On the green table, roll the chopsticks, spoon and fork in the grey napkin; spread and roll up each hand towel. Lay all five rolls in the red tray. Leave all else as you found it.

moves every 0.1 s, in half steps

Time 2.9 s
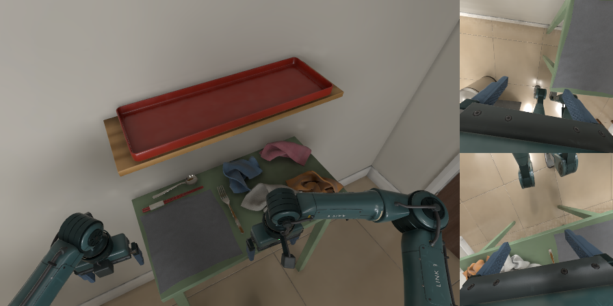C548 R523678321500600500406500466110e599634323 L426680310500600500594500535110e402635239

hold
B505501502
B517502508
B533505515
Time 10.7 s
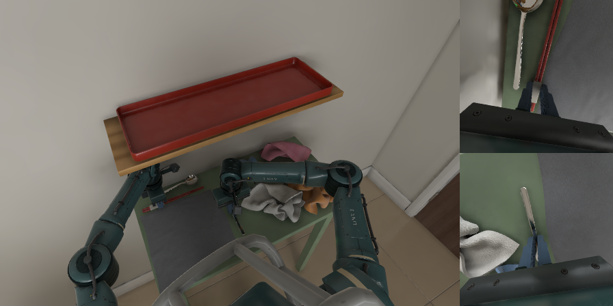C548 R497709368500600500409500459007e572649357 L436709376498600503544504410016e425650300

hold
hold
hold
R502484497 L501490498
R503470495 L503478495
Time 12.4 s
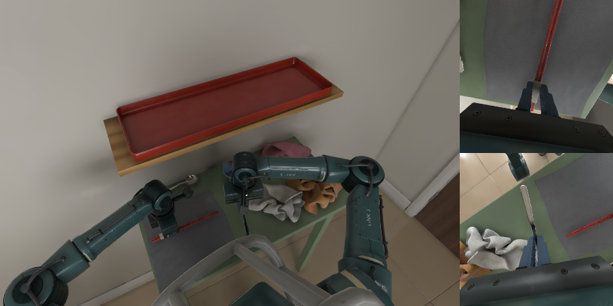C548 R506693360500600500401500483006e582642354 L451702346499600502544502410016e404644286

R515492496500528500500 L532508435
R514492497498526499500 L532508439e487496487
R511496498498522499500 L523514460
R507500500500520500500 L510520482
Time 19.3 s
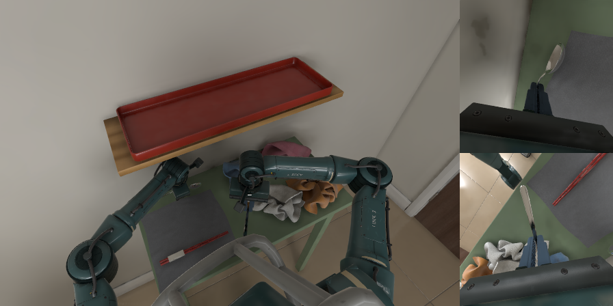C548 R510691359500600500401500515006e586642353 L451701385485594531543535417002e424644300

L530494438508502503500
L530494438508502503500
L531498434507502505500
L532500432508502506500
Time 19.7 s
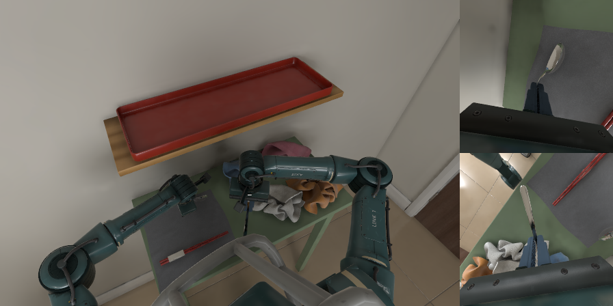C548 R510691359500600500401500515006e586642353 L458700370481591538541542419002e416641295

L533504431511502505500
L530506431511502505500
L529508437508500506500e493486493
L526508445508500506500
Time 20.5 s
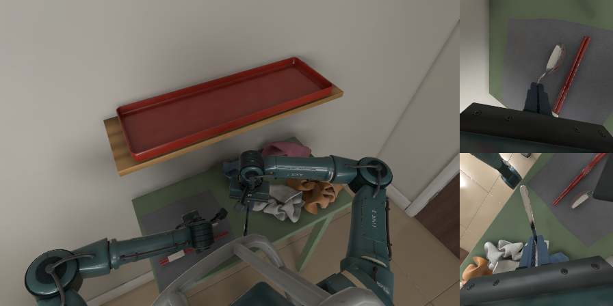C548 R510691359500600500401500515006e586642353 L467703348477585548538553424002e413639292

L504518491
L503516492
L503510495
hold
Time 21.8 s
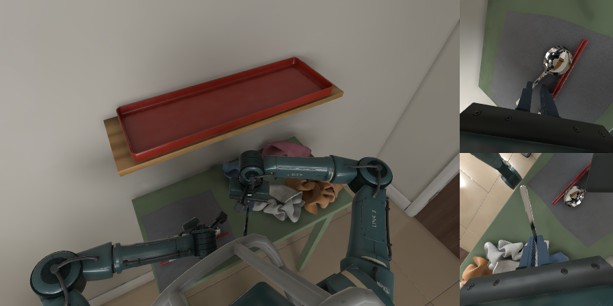C548 R510691359500600500401500515006e586642353 L469707345477585548550553431018e413642293

hold
hold
hold
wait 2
L502488494498500499500
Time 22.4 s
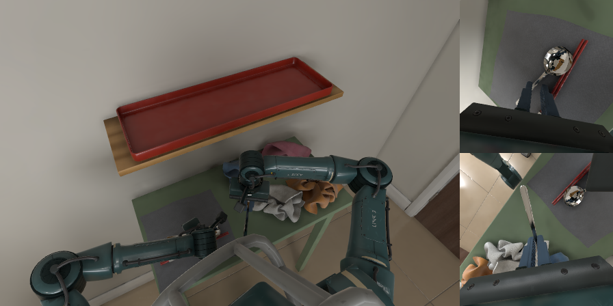C548 R510691359500600500401500515006e586642353 L469707345477585548550553431018e413642293

L503476488496500499500
L500472483494500498500
L495474479495500497522
L484474470489502495500
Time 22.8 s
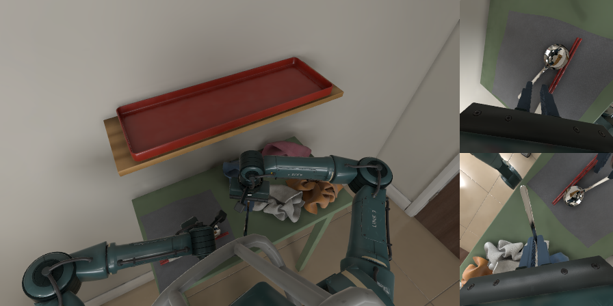C548 R510691359500600500401500515006e586642353 L469701342478587545550549429019e411640291

L477476460481506492500
L470478452477506491500
L465480449475506490500e458482455
L461480447475506490500e458488452
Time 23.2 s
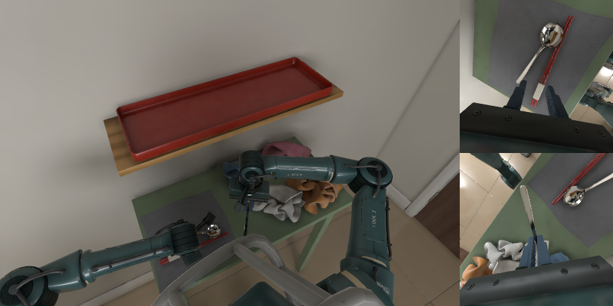C548 R510691359500600500401500515006e586642353 L462696332485594532550535420040e402637283

L461484447477506491500e458498452
L460490448478506493500e461502451
L457494449478504493500
L457496449480504491500
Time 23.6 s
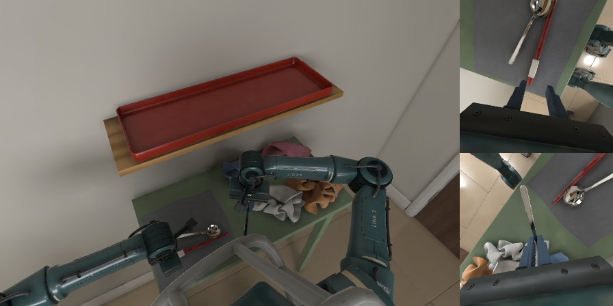C548 R510691359500600500401500515006e586642353 L453694321492598516548518414040e394637272

L457498449480506491500
L457502446480506491500
L461502451481506492500
L476500471489504495500
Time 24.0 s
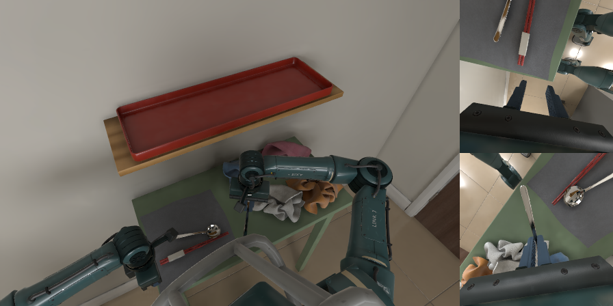C548 R510691359500600500401500515006e586642353 L445694311499600504545504411040e387639260

L492500490
hold
hold
R484502491501514498500
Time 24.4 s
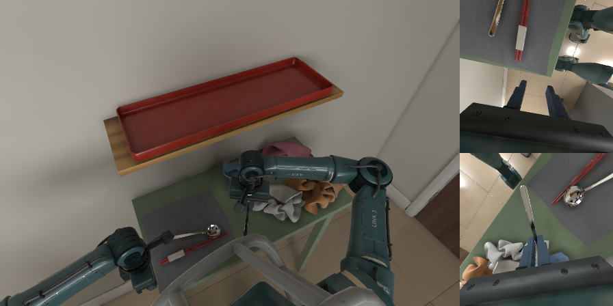C548 R510691359500600500401500515006e586641353 L443694308500600501544500410040e386640259

R469504486500526500500
R461504486500530500500
R461504486500530500500
R461504483502530501500e461490507
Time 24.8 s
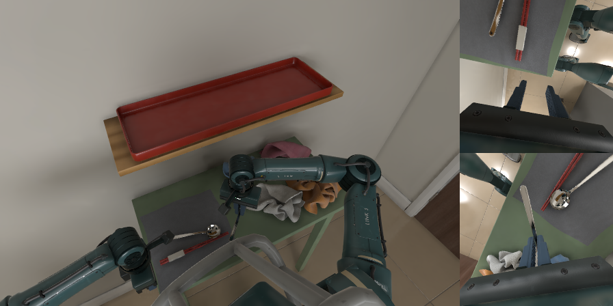C548 R503692356500600500406500535006e578641355 L443694308500600501544500410040e386640259

R461504483502532501500
R462504484500532500500
R462506484499530502500
R461506483499530502500
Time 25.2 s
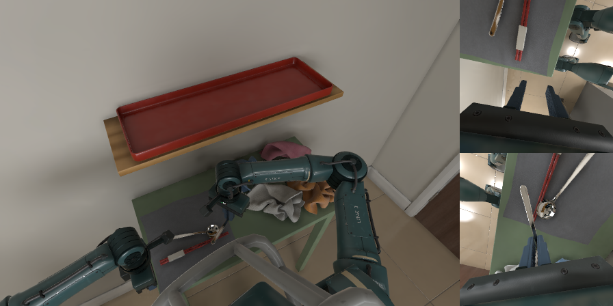C548 R494693353500600500417500556006e570640356 L443694308500600501544501410040e386640259

R456508482500530500500
R450512481501532498500
R447514478503532499500
R444516476503534499500
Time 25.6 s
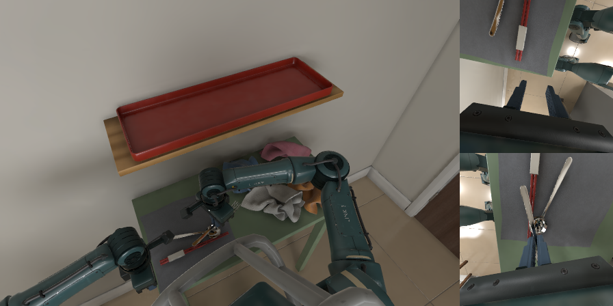C548 R484696348501600501433500574006e559640357 L443694308500600501544501410040e386640259

R442518475501534498500
R445518477501534498500
R453518480502532497500
R465518483501520498500
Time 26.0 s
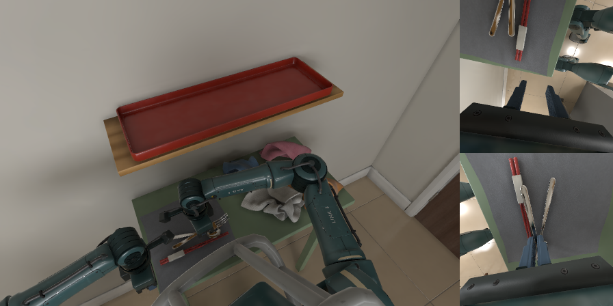C548 R474699344503600501451500587006e546641356 L443694308500600501544501410040e386640259

R476518489
R486518495502500501500
R492518497501498498500
R495518497501500498500
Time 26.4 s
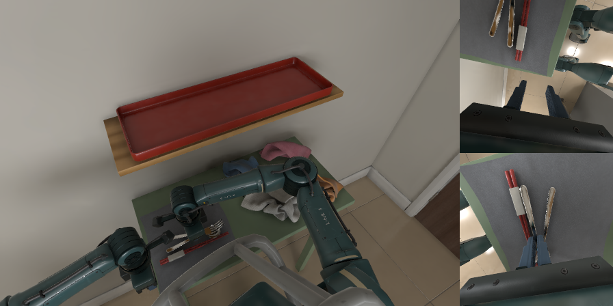C548 R469704341504600502456500590006e541643355 L443694308500600501544501410040e386640259

R495518497501500498500
R497512498
hold
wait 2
R500502500
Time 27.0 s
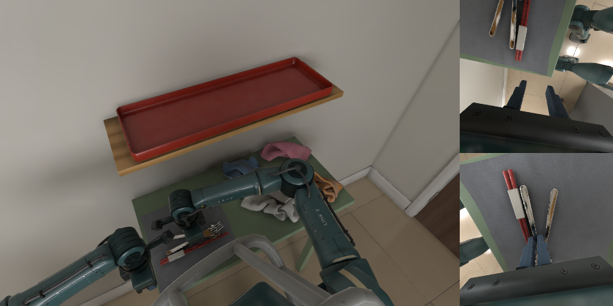C548 R468706341505600502456500590006e540644355 L443694308500600501544501410040e386640259

R500504500500500500509e498492499
Re498492499
hold
hold
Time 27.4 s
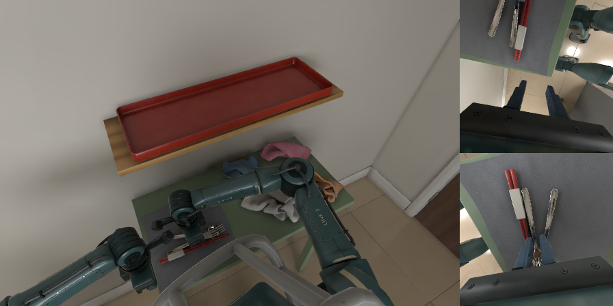C548 R468707341504600502456500590015e540643355 L443694308500600501544501410040e386640259

hold
hold
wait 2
R499490502
R499478502499500502500
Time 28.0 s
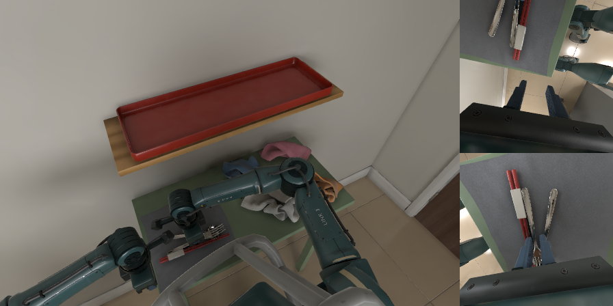C548 R468705341504600502456500590015e540643355 L443694308500600501544501410040e386640259

R499470502
R495472507499500502500
R471484524498500503500
R449498543498500503500
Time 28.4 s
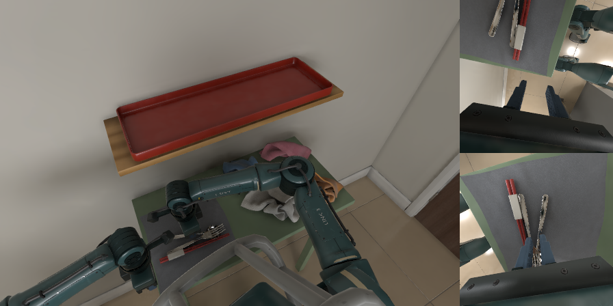C548 R465701344503600501456500590015e539641354 L443694308500600501544501410040e386640259

R439506550498500503500
R441508547499500504500
R461512532
R484518513
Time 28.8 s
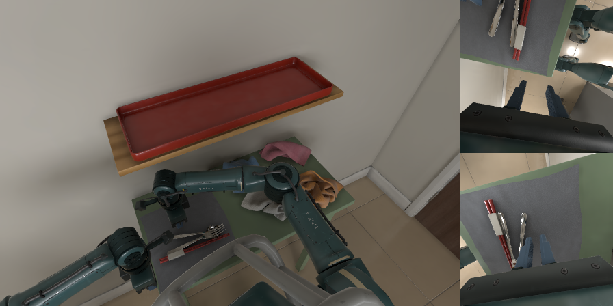C548 R454703353501600500456500590015e530644351 L443694308500600501544501410040e386640259

R495522504
R496524502
R499524502
R499520502
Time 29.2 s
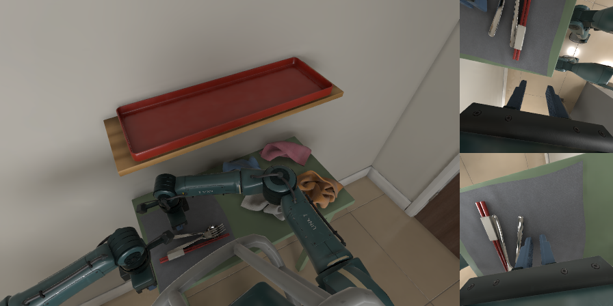C548 R453708353500600500456500590015e529646351 L443694308500600501544501410040e386640259

R499512502
hold
hold
hold
R503500492
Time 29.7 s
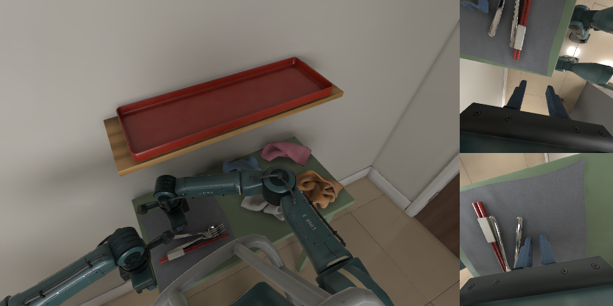C548 R453709353500600500456500590015e529647351 L443694308500600501544501410040e386640259

R506500487
R509500484
R509500484
R509500484
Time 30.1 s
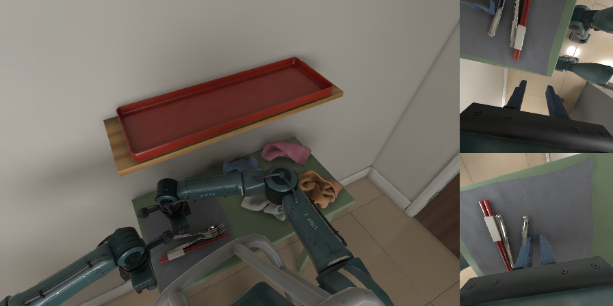C548 R455709350500600500456500590015e530647352 L443694308500600501544501410040e386640259

R509500484
R507500483
R507500483
R509500484
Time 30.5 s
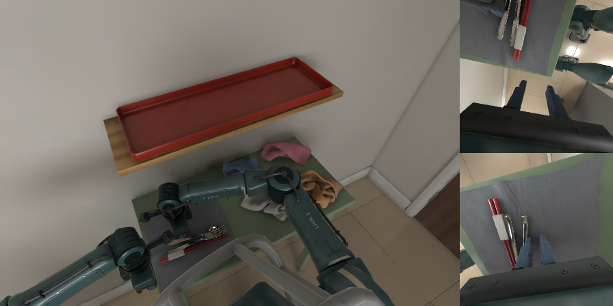C548 R456709347500600500456500590015e532647352 L443694308500600501544501410040e386640259

R507500486
R504500491
R502500497
hold
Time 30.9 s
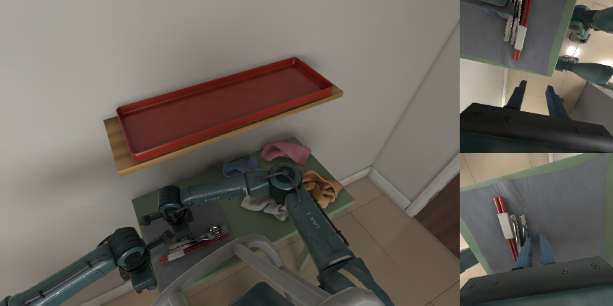C548 R458709345500600500456500590015e533646352 L443694308500600501544501410040e386640259

hold
hold
R499482502
R501466503
R508460503
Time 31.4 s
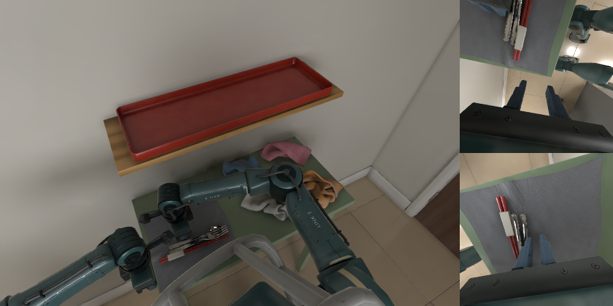C548 R458705345500600500456500590015e533645352 L443694308500600501544501410040e386640259

R516466501500500500525
R531470497
R546476493
R557480491
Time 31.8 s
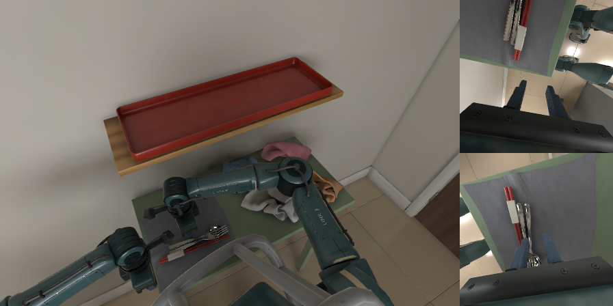C548 R464699344500600500456500590034e539641354 L443694308500600501544501410040e386640259

R566484489
R571488485
R572492479
R576498474
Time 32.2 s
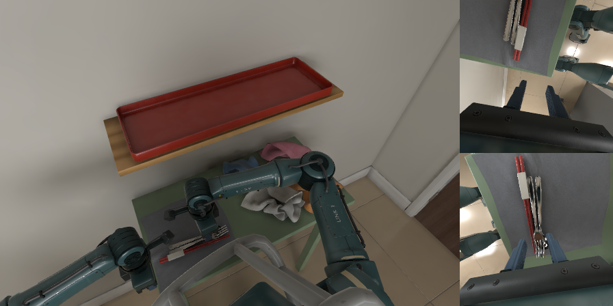C548 R479696341500600501456499590040e553639357 L443694308500600501544501410040e386640259

R578502471
R579508467
R574510466e566496496
R549508478e541500497
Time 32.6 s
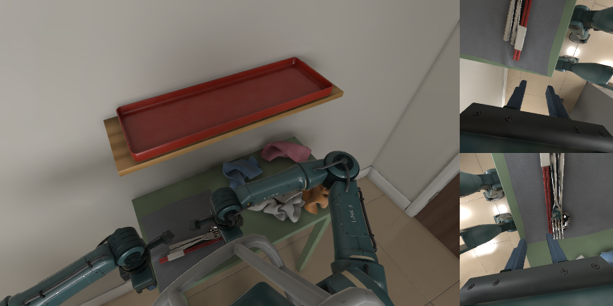C548 R495697335500600501456499590040e568639357 L443694308500600501544500410040e386640259

Re516498499
hold
hold
R498506499500500500496 L513512506500500500495
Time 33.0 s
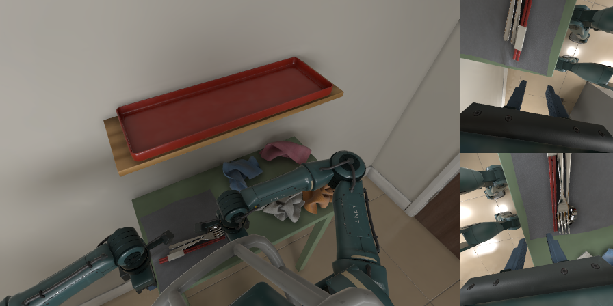C548 R498698334500600500456500590040e570639356 L443694308500600501544500410040e386640259

R496516499 L526524511
R496520499500500500496 L533532513e515502535
R497520498 L534532511500500500495e518504537
R497520498500500500496 L534530511500500500500
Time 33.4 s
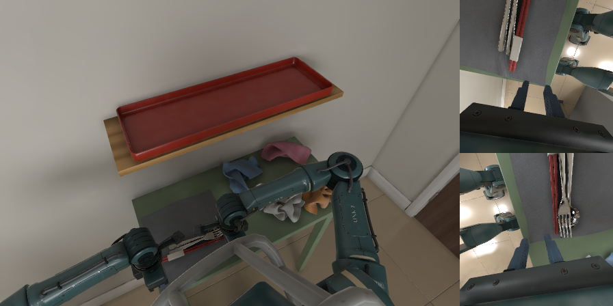C548 R497701333500600500456500590033e569641357 L450700311500600500544501410030e389641266

R497520498 L529530510498500499496
R497520501500500500497 L517528507500500500500
R498522499 L506526502
R500524500 L501524498
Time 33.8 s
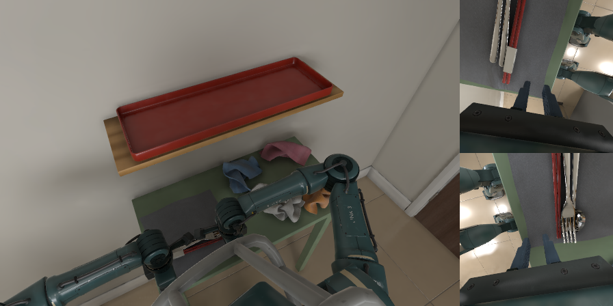C548 R496706333500600500456500590026e568643357 L454706312500600500544500410026e391644270

R500524500 L501524498
R500518500 L500518500
R500510500 L499510502
R500506500 L499506502
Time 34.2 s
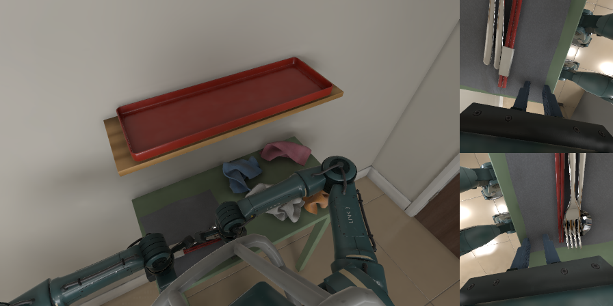C548 R496709333500600500456500590026e568645357 L454710312500600500544500410026e391646270

R500506500 L500506500
hold
hold
hold
R499500502500500500497 L499502502500500500497
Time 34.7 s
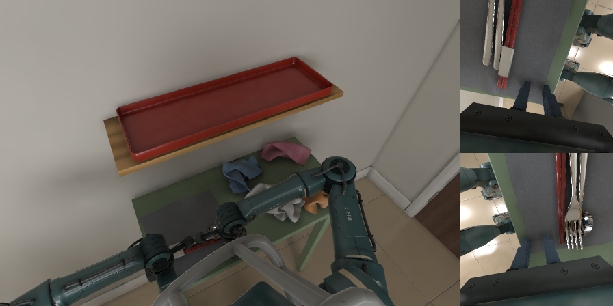C548 R496710333500600500456500590026e568646357 L454710312500600500544500410026e391646271

R499500504 L498502503500500500495
R499502504500500500495
R498502503 L498502503500500500495
R498500503500500500496 L498502503
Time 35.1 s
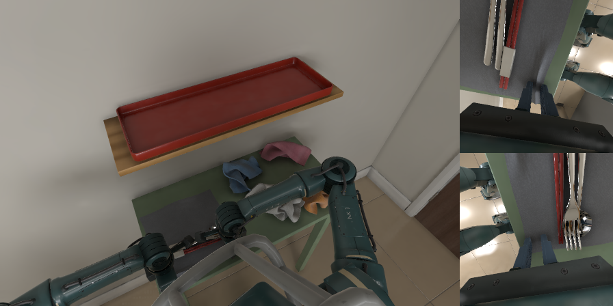C548 R496711334500600500456500590019e567646357 L453710313500600500544500410016e391647271

R498500503 L498502503500500500496
R499500504500500500497 L498502506
R498500503500500500495 L498502506500500500497
R497500505500500500497 L498502503
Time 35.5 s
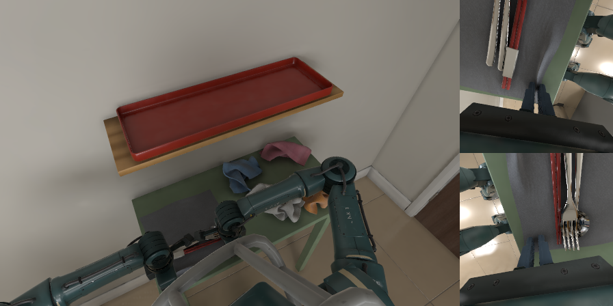C548 R496711335500600500456500590010e567646357 L453710314500600500544500410008e392647271

R498500503500500500497 L498502503500500500497
L498502503
R499500502500500500497 L499502502500500500497
hold
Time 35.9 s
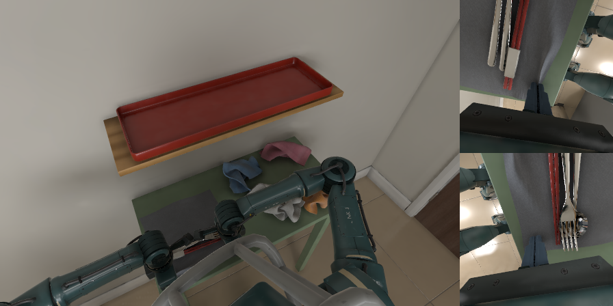C548 R495711335500600500456500590000e567646357 L453710314500600500544500410002e392647271

hold
L499502502500500500505
hold
hold
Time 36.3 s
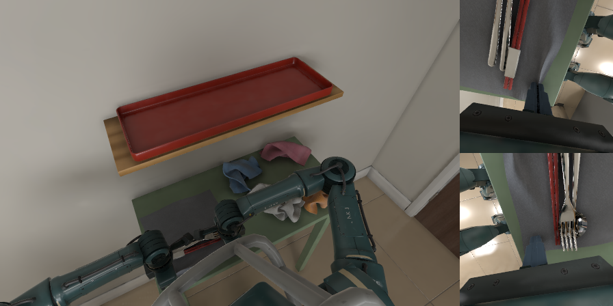C548 R495711335500600500456500590000e567646357 L453710314500600500544500410002e392647271

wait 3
R502496497
R503490495500500500527
R505492493
R503496492
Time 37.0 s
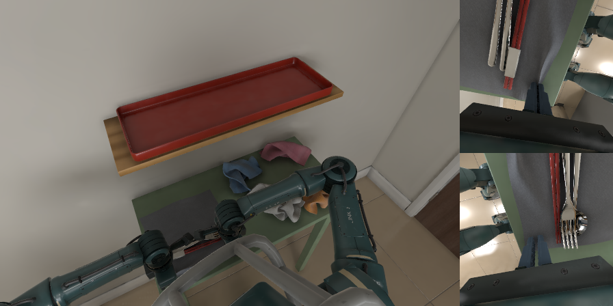C548 R496709334500600501456500590012e568645357 L453710314500600500544500410002e392647271

R503500492
R502500494
R502504497
R501508498
